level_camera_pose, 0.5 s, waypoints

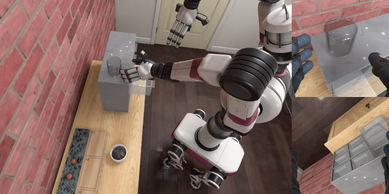R 217 539 703, 0 100 0, -59 0 -81, 126, tips 0 -75 145, 23 74 147, 0 74 147, -23 74 147. L -19 643 580, -75 46 47, 53 1 85, 86, tips 0 53 145, 23 -51 146, 0 -51 147, -23 -51 147. Camera 1040, 8 84 54, 100 -9 0
R554635426500600500441500419126t500500500i500500500m500500500r500500500 L495661395425546547553501585086t500500500i500500500m500500500r500500500

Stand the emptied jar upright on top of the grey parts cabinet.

R554635425500600500441500419126 L497659393425546547553501584087i500499500r500499500
